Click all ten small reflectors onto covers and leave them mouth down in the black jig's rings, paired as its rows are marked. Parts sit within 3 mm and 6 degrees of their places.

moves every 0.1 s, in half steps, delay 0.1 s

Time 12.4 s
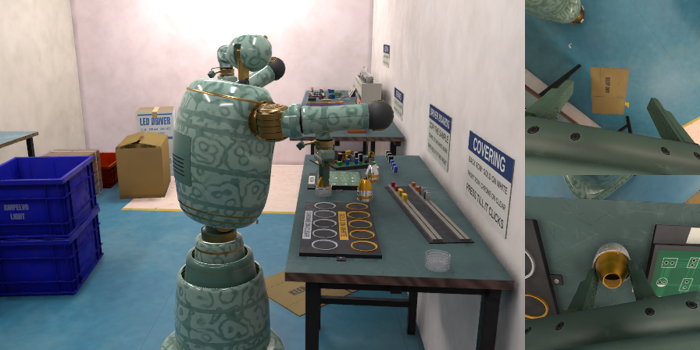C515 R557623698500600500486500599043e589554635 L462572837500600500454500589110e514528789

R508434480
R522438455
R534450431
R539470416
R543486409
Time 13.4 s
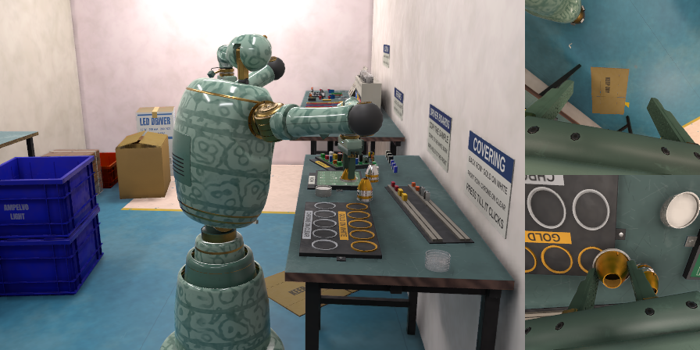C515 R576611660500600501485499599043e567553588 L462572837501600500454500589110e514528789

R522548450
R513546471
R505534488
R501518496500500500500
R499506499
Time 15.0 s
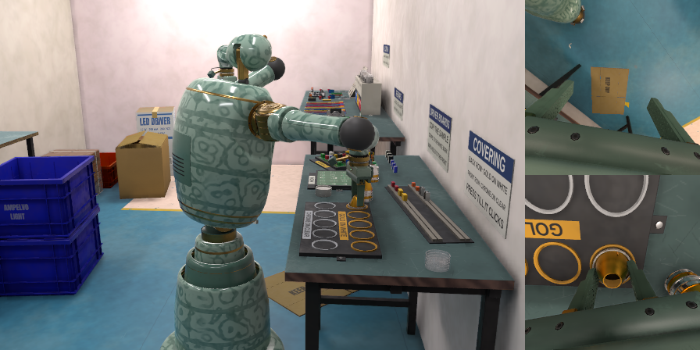C515 R579630653500600500486500599046e564559584 L462572837501600500454500589110e514528789

hold
R500498500
R500496500
R500486500
R500474500
R500462500
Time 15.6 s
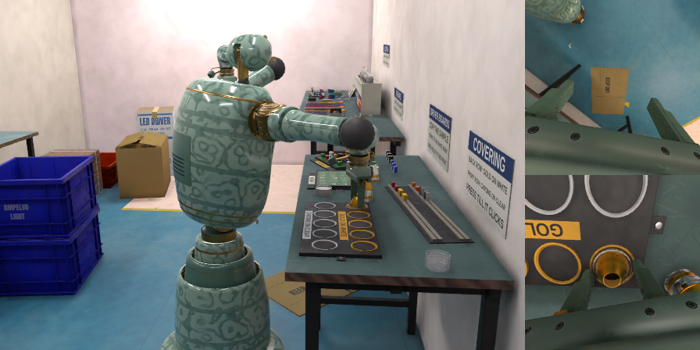C515 R579628653500600500486500599057e564559584 L462572837501600500454500589110e514528789

R501456501
R508454518
R516456539
R525460558e549466556
R530462568e552462567
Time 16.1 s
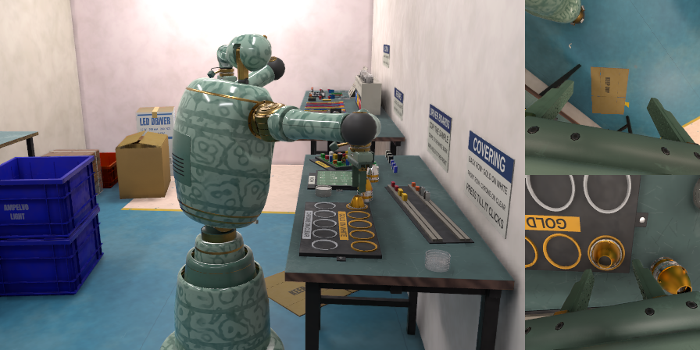C515 R582616659500600500486500599057e569553590 L462572837500600500454500589110e514528789

R533466574
R531472572
R528476567
R524482557
R517494540
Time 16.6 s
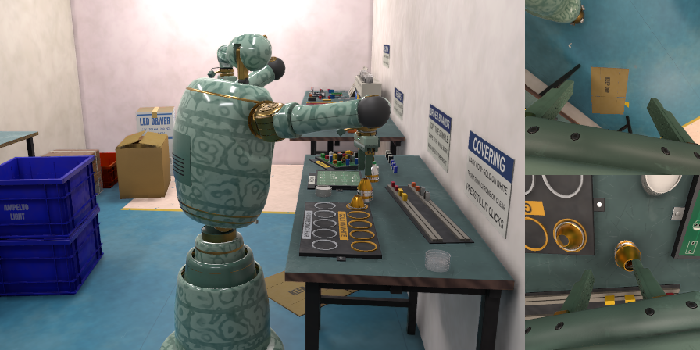C515 R590608678500600500486500599057e580546608 L462572837500600500454500589110e514528789

R511504526
R505504513
hold
hold
R496518496
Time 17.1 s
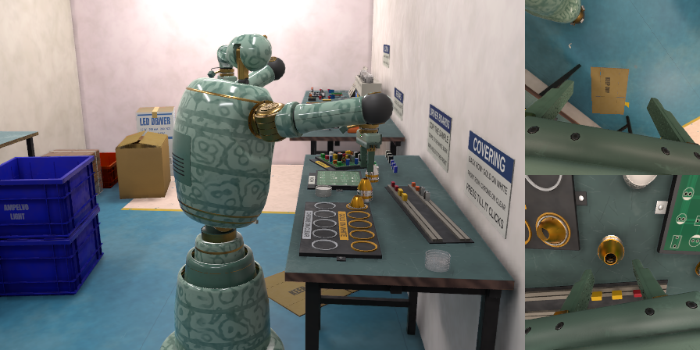C515 R592608683500600500486500599057e582546612 L462572837501600500454500589110e514528789

R493538493
R494550495
R497554497
R499544499
R500528500
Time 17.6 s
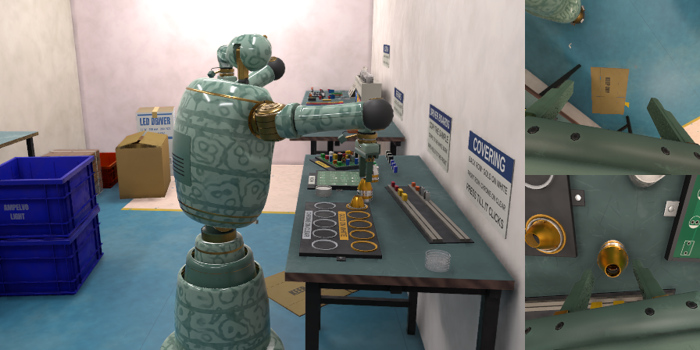C515 R591620682500600500486500599057e583552612 L462572837501600500454500589110e514528789

R499512501
R497504500
hold
hold
R500498500500500500480
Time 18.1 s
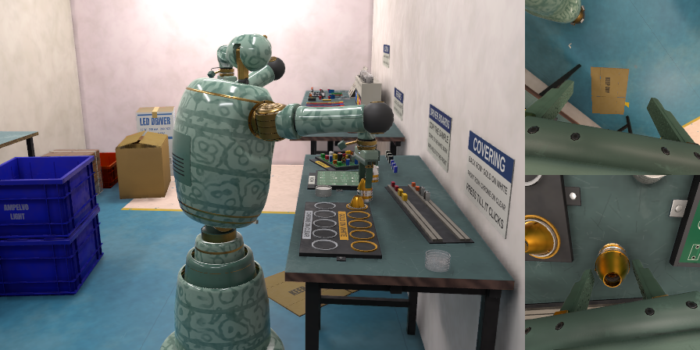C515 R591623683500600500486500599057e583553612 L462572837501600500454500589110e514528789

hold
hold
hold
R499496499500500500493
R499484499
R500468500
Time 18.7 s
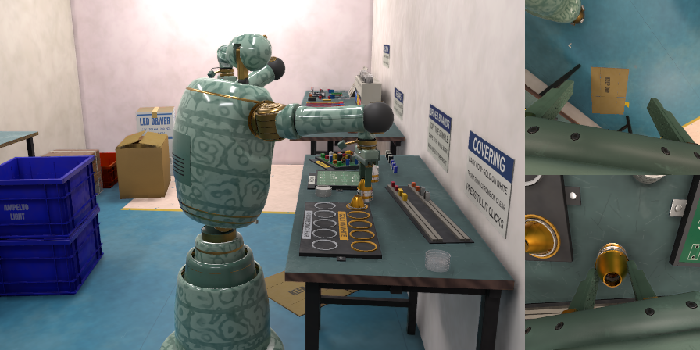C515 R591622683500600500486500599043e583553612 L462572837500600500454500589110e514528789

R500454500
R494450500
R469462513
R440478527
R421494536
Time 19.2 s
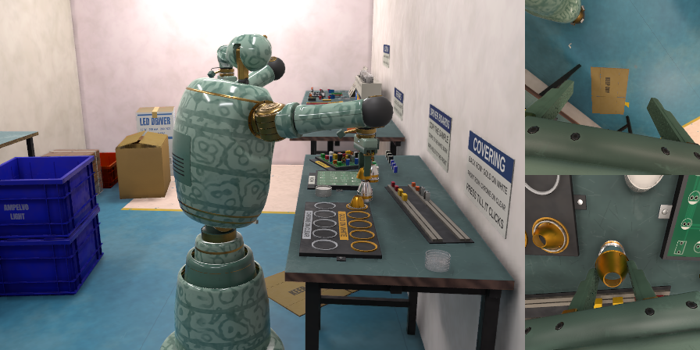C515 R586612685500600500486500599043e583548614 L462572837500600500454500589110e514528789

R415506539500500500500
R411516540500500500504
R412522539
R426526533
R440530527
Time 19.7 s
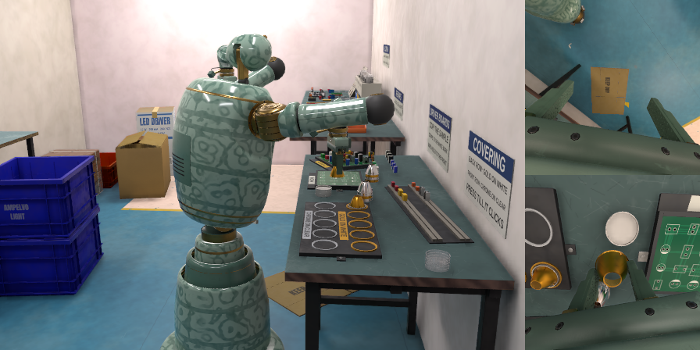C515 R564615695501600499486501599043e588550629 L462572837500600500454500589110e514528789

R460530517
R479526508
R493516502
hold
hold
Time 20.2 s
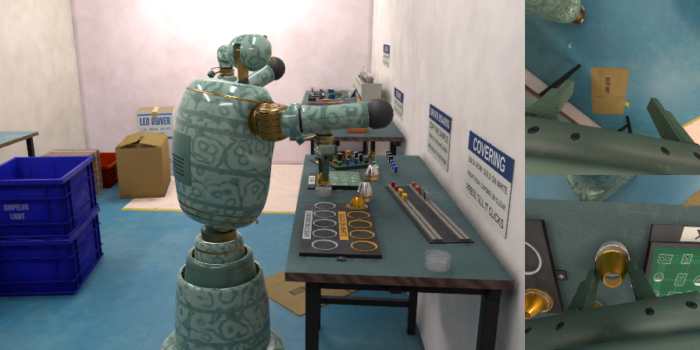C515 R556621698500600500486500599043e589554635 L462572837500600500454500589110e514528789

hold
R500510500
R500522500
R499522499
R499514499
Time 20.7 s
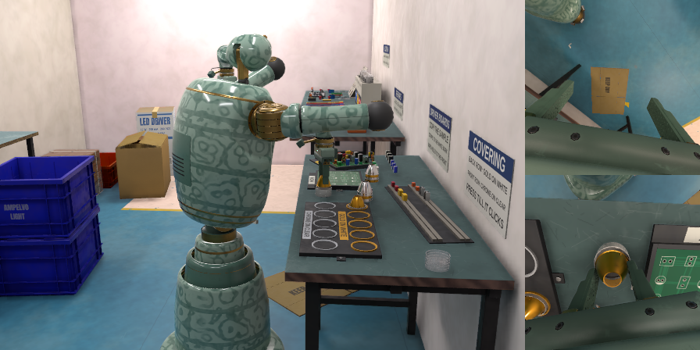C515 R556625698500600500486500599043e589556635 L462572837500600500454500589110e514528789

R500508500
R500506500
R499504499
R499504499
R499508499500500500504
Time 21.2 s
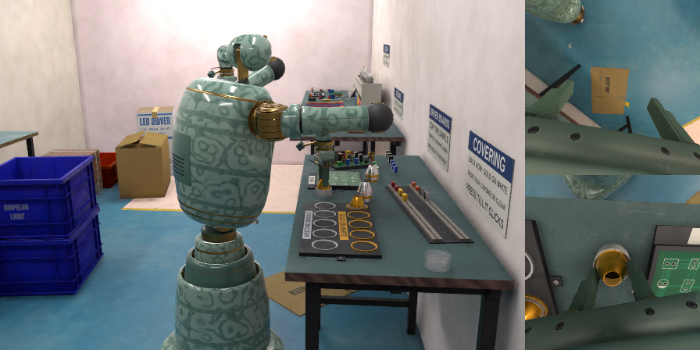C515 R556627698500600500486500599042e589557635 L462572837501600500454500589110e514528789

R499510499
R500514500
R500520500
R500524497
R499528499
R499534499
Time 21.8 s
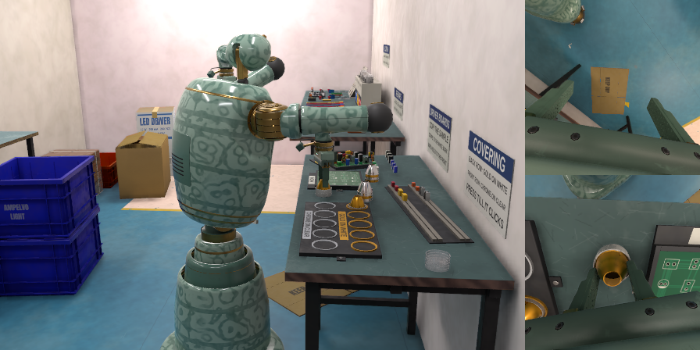C515 R556627698501600500486500599042e589557635 L462572837501600500454500589110e514528789

R499536499
R499536499
hold
R503502500500500500500
L503500500
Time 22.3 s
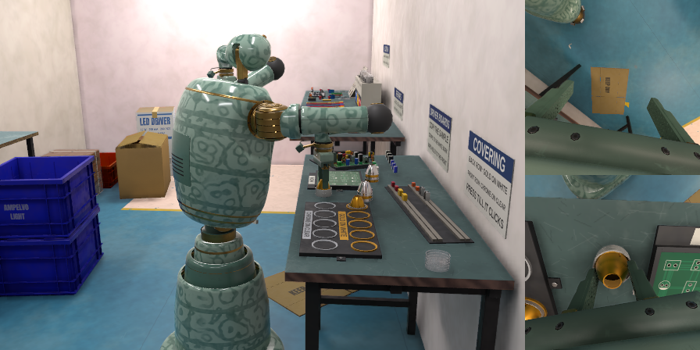C515 R556628698501600500486500599044e589558636 L462573837500600500454500589110e514529789

L500498500
hold
hold
R500484500
R501462499
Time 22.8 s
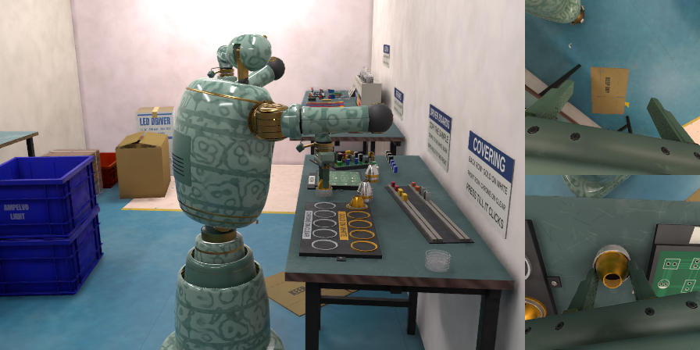C515 R557626698501600500486500599042e589557636 L462573837501600500454500589110e514528789

R509444487
R520436469
R540444445
R553464421499500501500
R553482407
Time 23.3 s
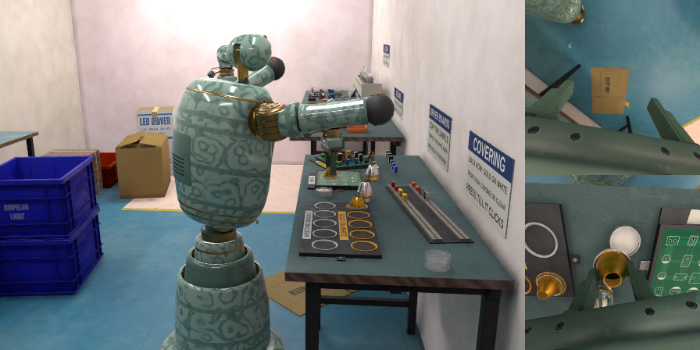C515 R565612687501600501486499599042e584548618 L462573837501600500454500589110e514528789

R548492400
R541498396
R532500394
R525500390497500500500
R518502389
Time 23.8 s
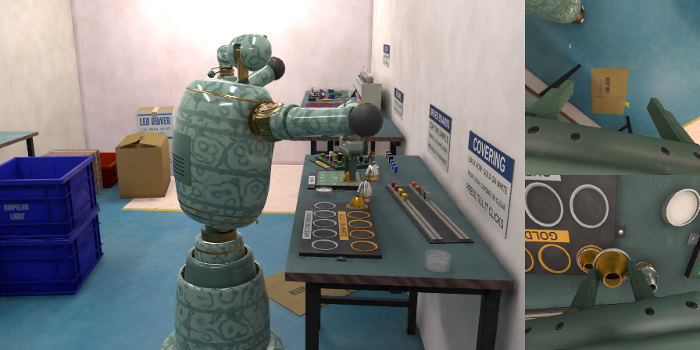C515 R576611659500600501486499599042e567553587 L462573837501600500454500589110e514528789

R510512389
R501524395497500500500
R498540414
R496550439
R497548465499500501500
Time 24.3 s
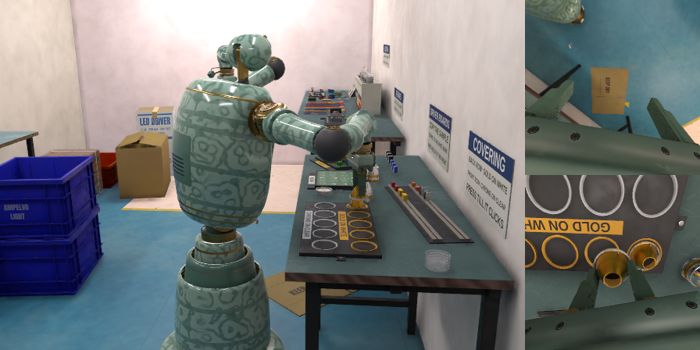C515 R577619634500600500486500599042e543564570 L462572837501600500454500589110e514528789

R498536485
R498520496
hold
R499500499
hold
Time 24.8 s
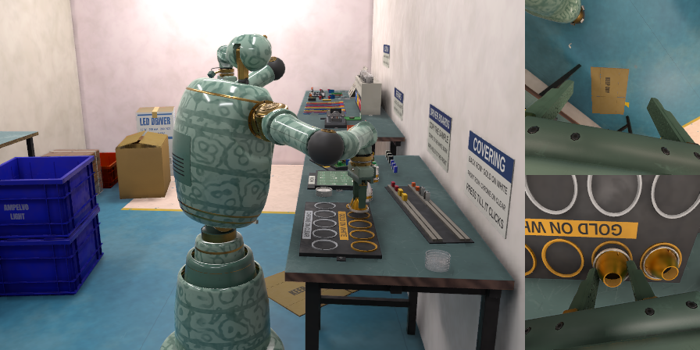C515 R577625632500600500486500599042e541565569 L462573837501600500454500589110e514528789

hold
R499512499
R497522500
R497522500
R500516500
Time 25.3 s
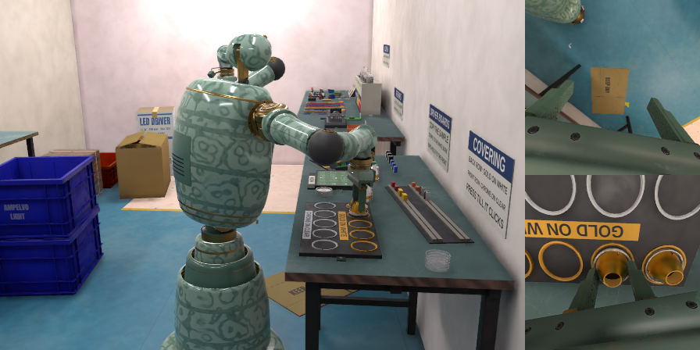C515 R576628632500600500486500599042e542565570 L462573837501600500454500589110e514528789

R500508500
R499502499500500500515
hold
hold
R500500500
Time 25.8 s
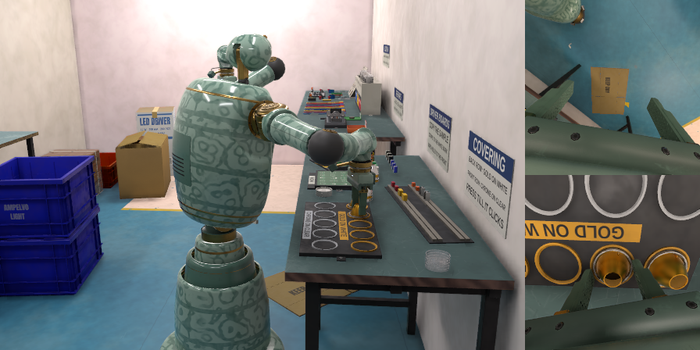C515 R577629632500600500486500599057e542565570 L462573837501600500454500589110e514528789

R500498500
R500486500
R500474500
R500462500e494508500
R499456504
R508454527500502500500
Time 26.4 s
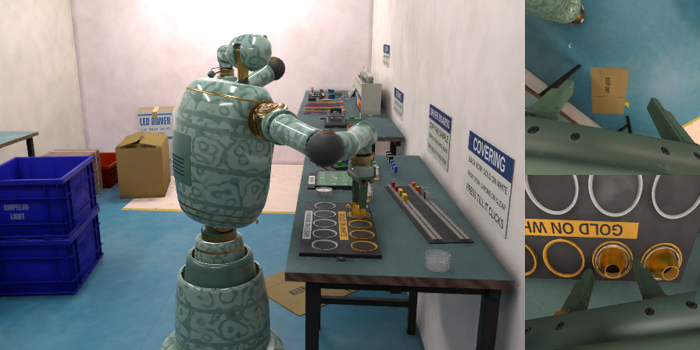C515 R577622633500600500486500599057e541565569 L462573837501600500454500589110e514528789

R516456553
R524468580500502500500
R529482595500504500500
R531492602500504500500
R530496604
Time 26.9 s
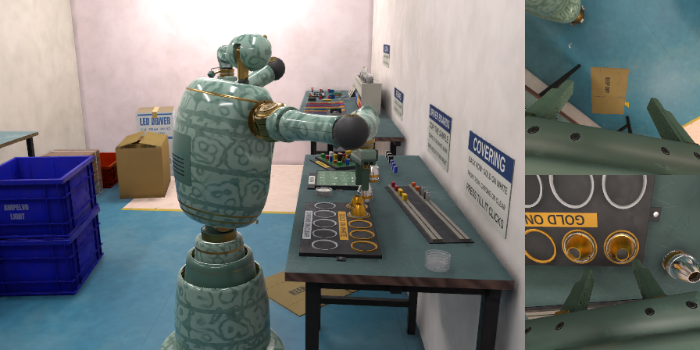C515 R583614654499600499489501599057e565555585 L462573837500600500454500589110e514528789

R531498605501502499500
R531500605501504499500
R533500603e558480602
R534500605501502499500
R533500606501504499500
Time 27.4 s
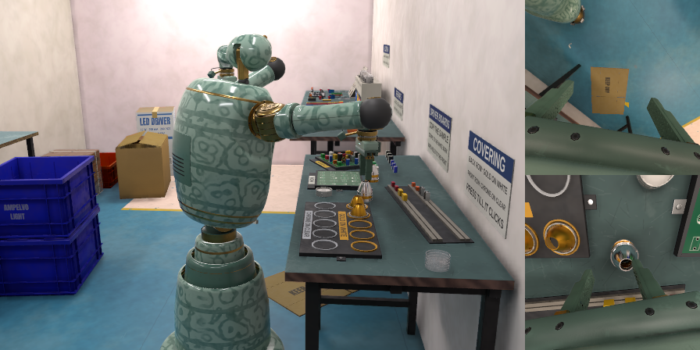C515 R592614683500600499491501600057e583548612 L462573837500600500454500589110e514528789

R533500606
R533498606501502499500
R533498603501504499500
R534500605
R534500605501502499500
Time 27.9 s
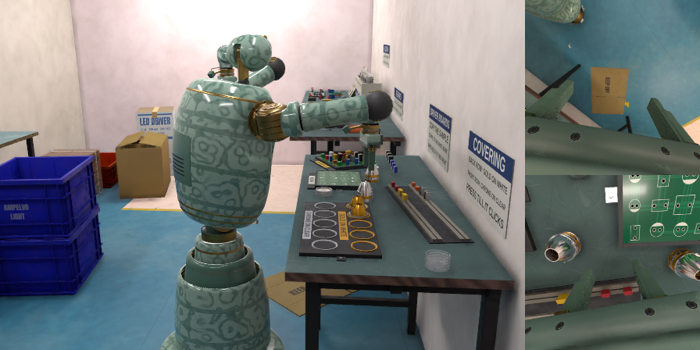C515 R600614712499600499495501600057e588548642 L462573837500600500454500589110e514528789

R533500603503502497500
R533502603503504497500
R529504592
R524506574501502499500
R519512553501504499500
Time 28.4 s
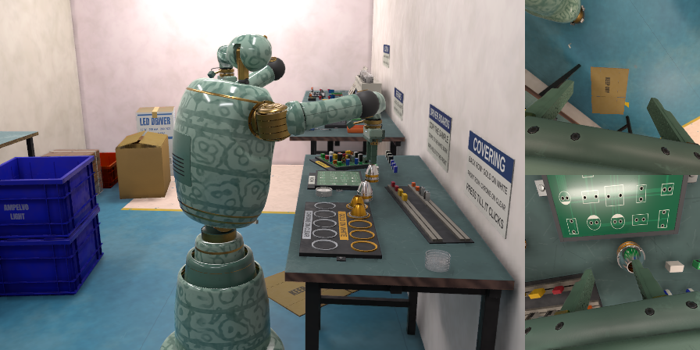C515 R607614738499600499497501600057e583551670 L462573837500600500454500589110e514528789

R516514533
R508510515
hold
hold
hold
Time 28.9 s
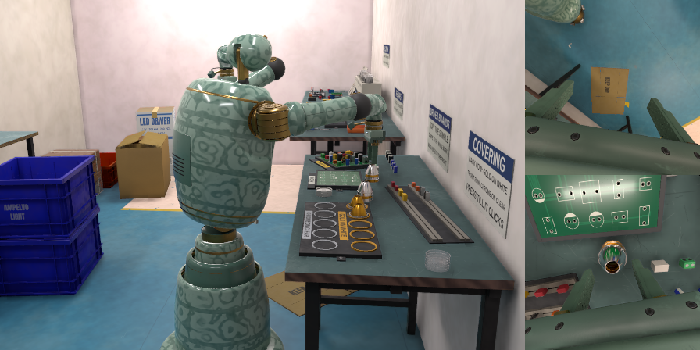C515 R609617742499600500498500600057e581554676 L462573837501600500454500589110e514528789

hold
R501510499
R501522499
R501530499
R499532499
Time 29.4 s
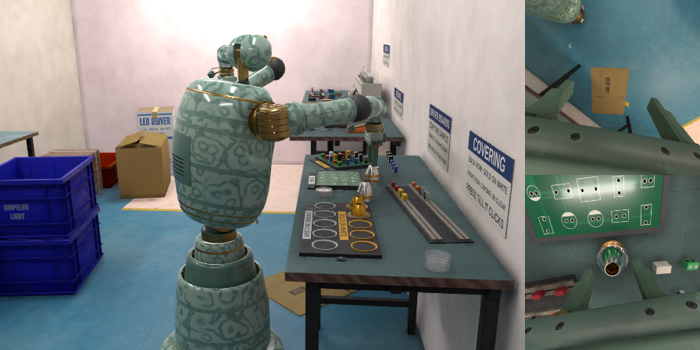C515 R609621742499600500499500600057e581556677 L462573837501600500454500589110e514528789

R499524499
R499516499
R500508500
hold
hold
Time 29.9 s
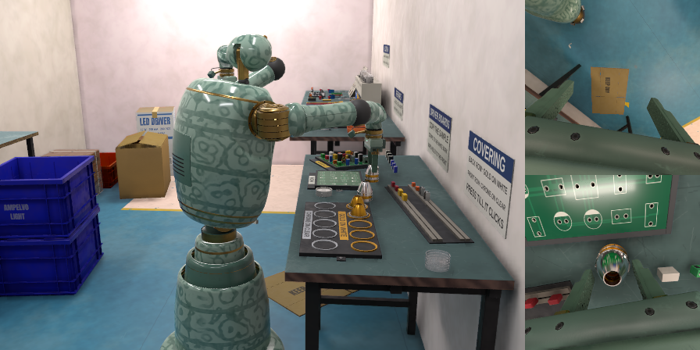C515 R609625742499600500499500600057e581559677 L462573837501600500454500589110e514528789

R499500499500500500481
hold
hold
R500498500
R500496500
R499482499499500499493
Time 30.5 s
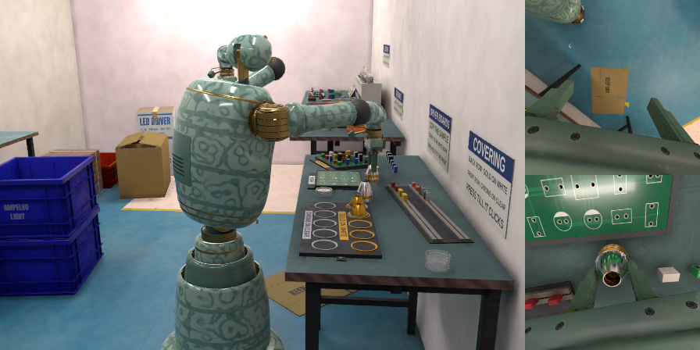C515 R609625742499600500499500600043e581559677 L462573837501600500454500589110e514528789

R499466499499500499504
R499454499
R498450493
R498456463501504501500
R500468429501508501500
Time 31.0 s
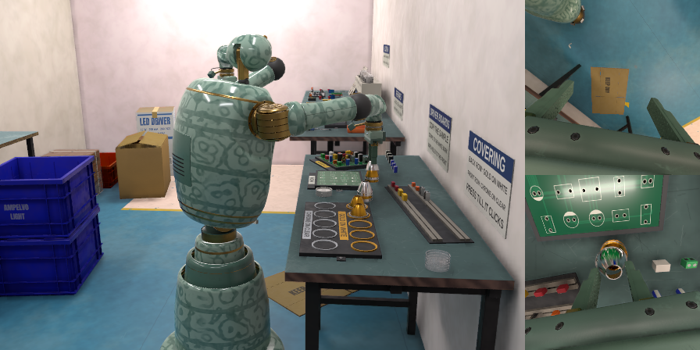C515 R609615741500600499499501600037e582551672 L462573837501600500454500589110e514528789

R500482429500510500500
R498492463
hold
hold
hold
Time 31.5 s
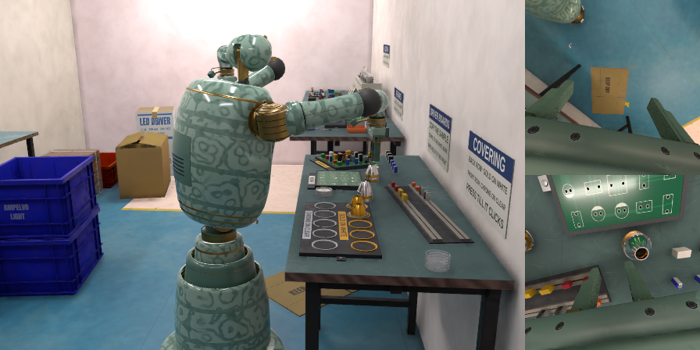C515 R609612730500600499504501600037e585549662 L462573837501600500454500589110e514528789

hold
R499500513500500500520
R498500531
R498506547
R499512551501500499500
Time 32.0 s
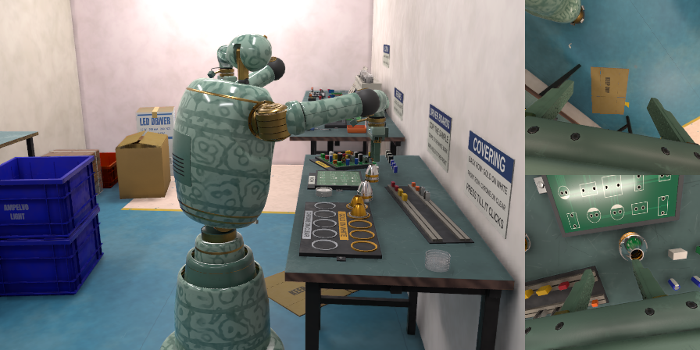C515 R609612734500600499504501600057e583550669 L462573837500600500454500589110e514528789

R499518540
R500520524
R500512508
R499504501
hold
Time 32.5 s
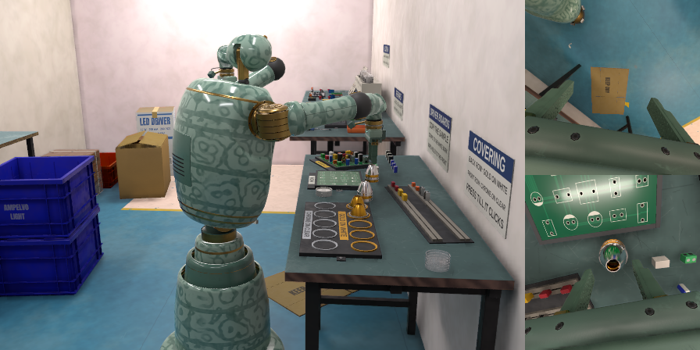C515 R609616742500600500504500600057e581553676 L462573837500600500454500589110e514528789

hold
R500510500
R500524500
R500532500
R500534500
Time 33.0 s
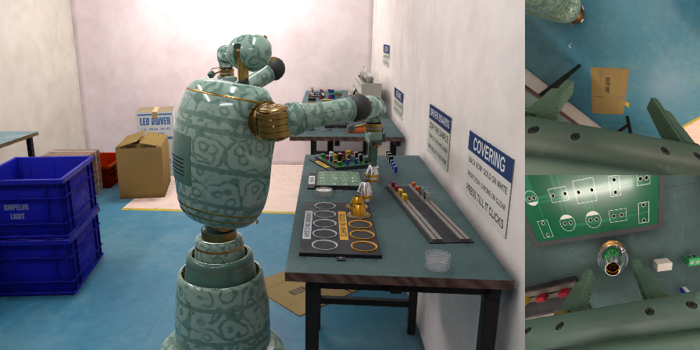C515 R609621742500600500504500600057e581556676 L462573837501600500454500589110e514528789

R499528499
R499518499
R499508499
hold
R500500500
